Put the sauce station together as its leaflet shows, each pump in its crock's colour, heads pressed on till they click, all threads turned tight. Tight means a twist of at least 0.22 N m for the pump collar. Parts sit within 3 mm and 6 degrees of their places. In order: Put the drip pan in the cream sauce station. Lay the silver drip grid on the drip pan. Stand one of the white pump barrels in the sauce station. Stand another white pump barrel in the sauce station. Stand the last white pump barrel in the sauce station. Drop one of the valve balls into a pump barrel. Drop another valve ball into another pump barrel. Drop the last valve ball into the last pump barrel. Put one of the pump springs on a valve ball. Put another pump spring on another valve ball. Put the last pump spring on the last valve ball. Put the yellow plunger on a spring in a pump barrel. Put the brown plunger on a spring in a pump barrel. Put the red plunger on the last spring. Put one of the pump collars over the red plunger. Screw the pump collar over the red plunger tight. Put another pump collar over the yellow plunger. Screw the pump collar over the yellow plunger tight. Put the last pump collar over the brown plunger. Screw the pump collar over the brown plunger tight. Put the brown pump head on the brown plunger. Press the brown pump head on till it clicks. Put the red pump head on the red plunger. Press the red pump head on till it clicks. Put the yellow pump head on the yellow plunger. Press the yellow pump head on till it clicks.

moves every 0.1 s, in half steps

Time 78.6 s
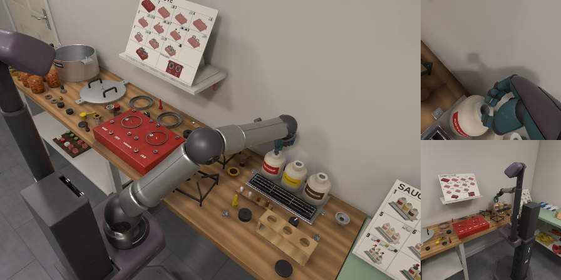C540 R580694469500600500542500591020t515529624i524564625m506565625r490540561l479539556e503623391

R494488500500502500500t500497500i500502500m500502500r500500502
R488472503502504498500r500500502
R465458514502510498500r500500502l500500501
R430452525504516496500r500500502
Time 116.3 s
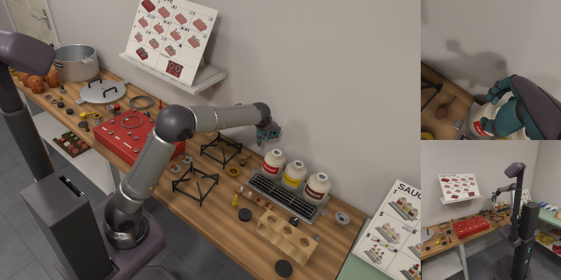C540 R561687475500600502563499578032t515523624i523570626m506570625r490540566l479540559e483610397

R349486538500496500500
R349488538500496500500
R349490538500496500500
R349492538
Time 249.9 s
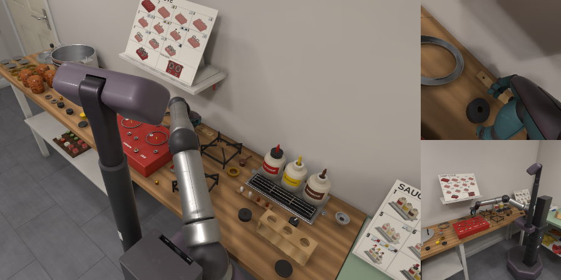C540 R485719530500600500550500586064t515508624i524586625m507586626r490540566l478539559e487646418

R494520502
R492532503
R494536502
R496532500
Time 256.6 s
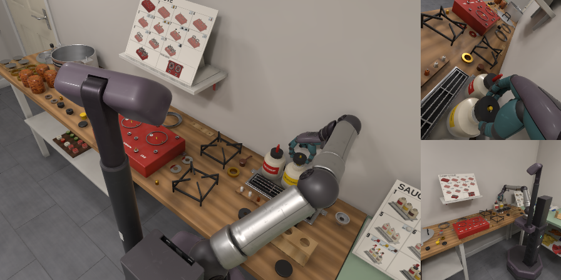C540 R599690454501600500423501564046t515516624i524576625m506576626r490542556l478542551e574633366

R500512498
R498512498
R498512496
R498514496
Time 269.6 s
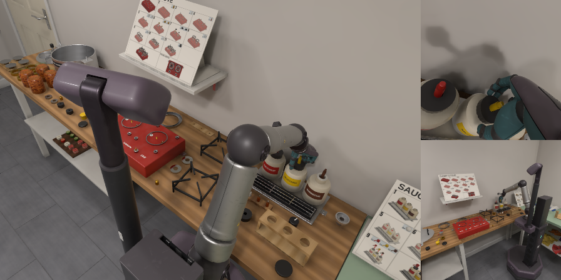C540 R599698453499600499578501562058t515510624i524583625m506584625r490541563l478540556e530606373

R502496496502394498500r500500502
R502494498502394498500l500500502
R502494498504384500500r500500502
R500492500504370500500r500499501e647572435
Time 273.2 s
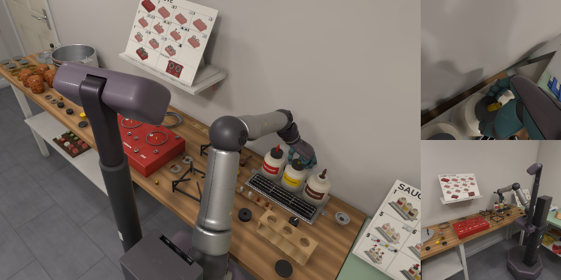C540 R599697453500600502597500474047t514516624i524577625m506578625r490543556l478542551e518615393

R500498500498452500500t501496500i500504500m500504500
R500498498498404500500t501494500i500506500m500506500r500499501l500499501
R498500496498376500500m500505500r500498504
R498500496500370498500t500497500m500502500r500497505l501498505
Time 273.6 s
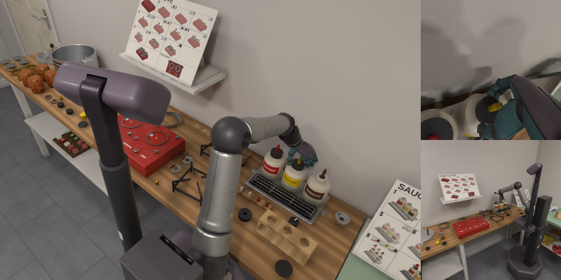C540 R599698453499600500600501510058t515511625i524583626m506584625r490542557l478541551e520610386

R498498498500376498500r500498506l501499504
R500496498502386498500r500499503l501498504
R500496498502392498500r500500502l500500504
R500496498502394498500t500501500r500500502l500500504
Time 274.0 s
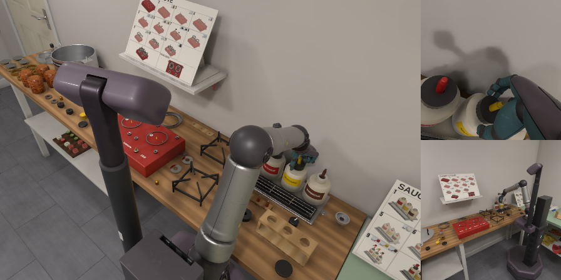C540 R599698453499600499574501567059t515510624i524584626m506584625r490540562l479539556e531606371

R502494498502394498500
R502494498502390498500r500500502e628540418
R502494498504378500500r500500502
R500492498504364500500
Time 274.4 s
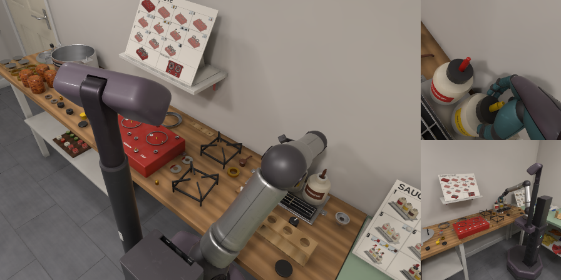C540 R599698453500600498524502597059t515510624i524584626m506584625r490540565l478539559e550611360

R502492498504352502500
R502492498504350502500
R502496496504364502500
R502498494502386502500t500505500i500495500m500495500
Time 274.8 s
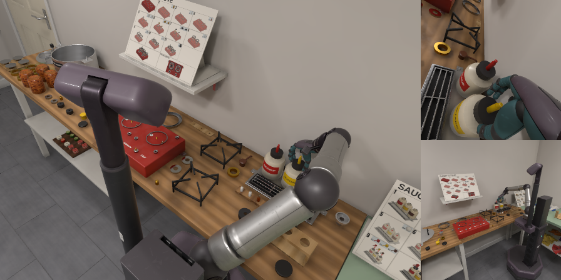C540 R599697454501600500450501586059t515510624i524584626m506584625r490540566l478539560e571627358

R500500494502424502500
R498500496500458502500m500495500
Rt500499500i500499500m500499500
Rt500504500i500498500m500499500
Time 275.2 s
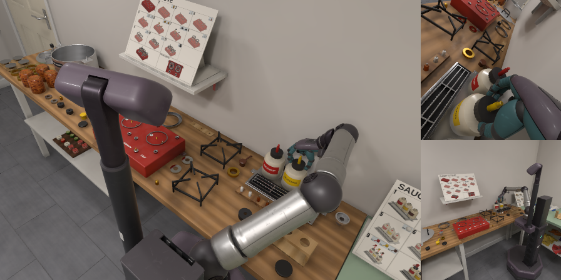C540 R599697453500600501425500566050t515514625i524579626m506579625r490540566l478539560e576635364

Rt500508499i500496499m500497499r500500497l500500498
Rt500512498i499494499m500495499l501500497
Rr500500497
Rt500512498i499494499m500495499r500500497l501501497
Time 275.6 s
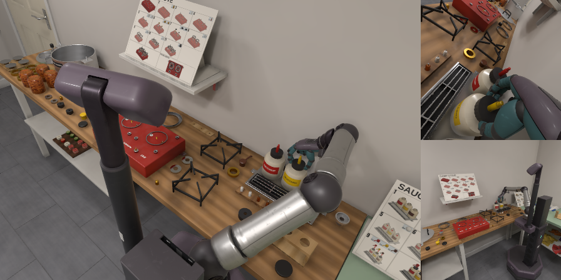C540 R599698453500600500424500565047t515516624i524577625m506577625r490540563l479539557e576635364

R498498498500508500500t501514498i500493499m500494499
R498498500500546500500t501522496i499489498m500490498r500500497l500500498
R498498500500590500500t502523496r500501497l500500498
R498498498500628500500t502524495i499488498l500500498
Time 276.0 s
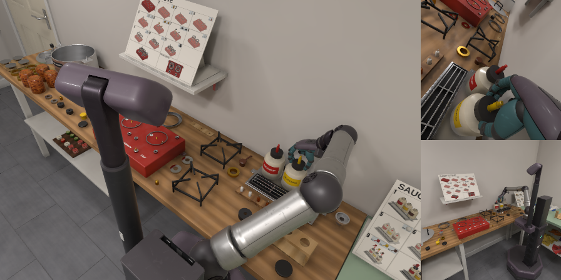C540 R599698453500600500437500578045t515516624i524576625m506575625r490540560l479540554e574631360

R498498498502644500500t502525495m500491498r500501497l500501498
R498498498502648500500l500501498
R498500498502644500500r500501498
R498498498502634500500
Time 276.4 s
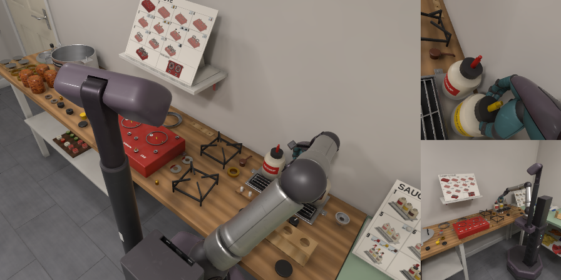C540 R599698453500600499510501600045t513516624i525575625m506576625r490541557l478541552e555614357

R498498498502620498500
R498498498502608498500t505525495m499490498r499502499l500501499
R498498498502602498500
R498498500500600498500
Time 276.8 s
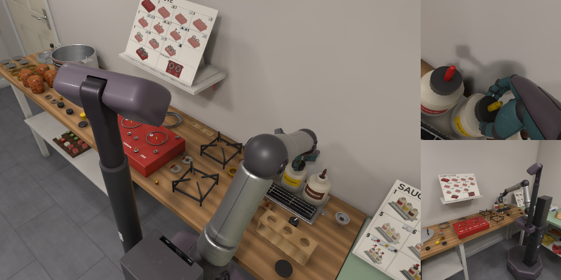C540 R599698453499600500566500575044t514516624i525575625m506576625r490543556l478542551e535607368

R498496500500602498500
R498496500498592498500
R498496500500578498500
R498496500498564498500
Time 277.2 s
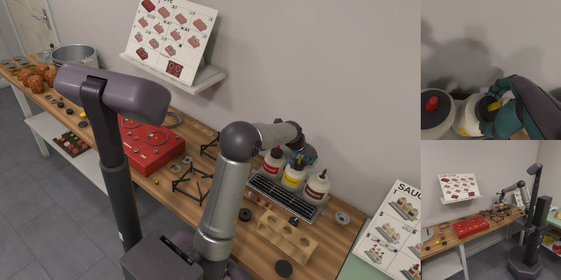C540 R599698453499600501594500534044t514517624i524576625m506576625r489543556l478542551e523608379

R498496500498556498500t505524495i498488498m500489497
R498496500498552498500
R498496500498552498500
R498496500500552500500
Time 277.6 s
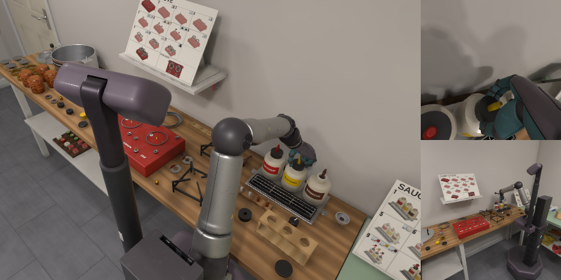C540 R599698453500600501600500505044t513517624i524576625m506576625r489543556l478542551e519611386

R498496500498552500500t507524495
R498496498500544500500
R498496498500534500500t511524495
R500498496500490500500
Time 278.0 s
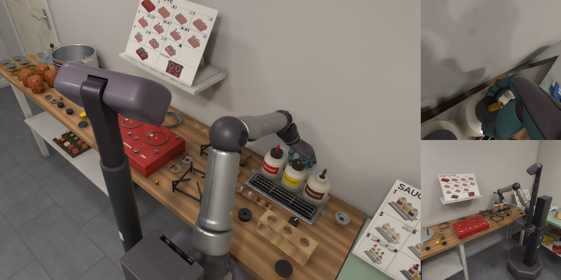C540 R599698454500600501598500481044t510518624i525576625m506577625r489543556l478542551e518614392

Rt514523495i497488498
hold
hold
hold
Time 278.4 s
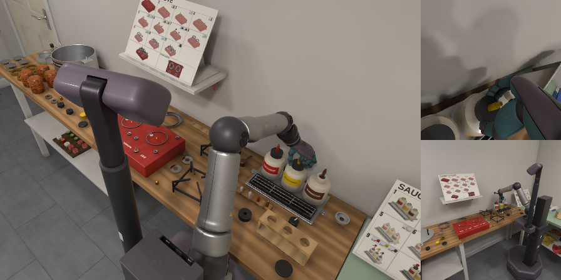C540 R599698453500600501599500490044t514517624i525576625m506576625r489543556l478542551e518613390

Rt506515498i498492499m500493498
Rt501502500i500499500m500499500
Rt500498500i500502500m500502500
Rt500496500i500504500m500504500
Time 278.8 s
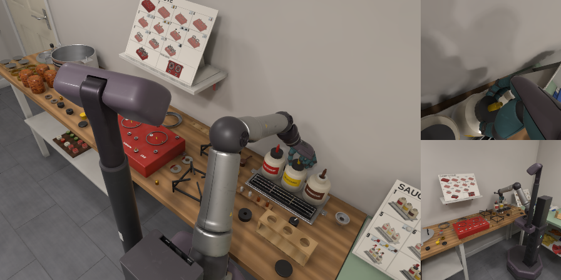C540 R599698453500600501600500490047t513515624i525577625m506578625r489543556l478542551e518613390

Rt501492500i500508500m500508500r500499501l500499501
Rt502493500i499507500m500508500r500499502l500500503
Rt502496500i499504500m500504500r500498506l500499504
Rr500499504l501498506
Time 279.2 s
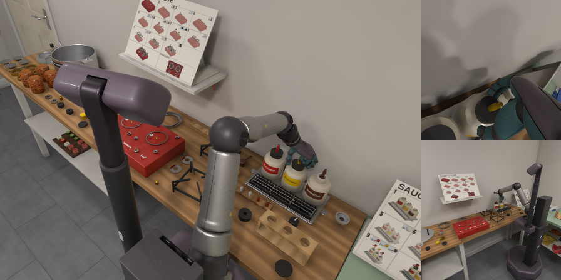C540 R599698453500600501599500490062t515508624i524585625m506586625r490542558l478542553e518613390

Rr500498507l501498503
Rm501499500l501499502
Rt500501500r500499504l500500502
R502500496
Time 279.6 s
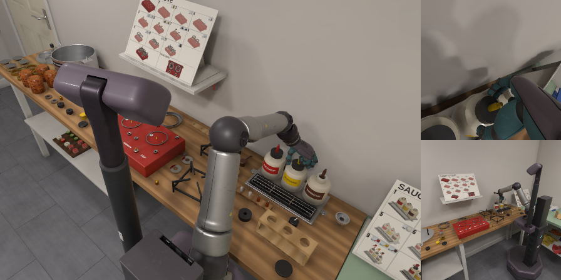C540 R599698453500600500599500489061t515509624i524585625m506585625r490540565l478540557e518613390

Rr500500501
Rl501500501
R500498496
hold
Rl500499501
hold
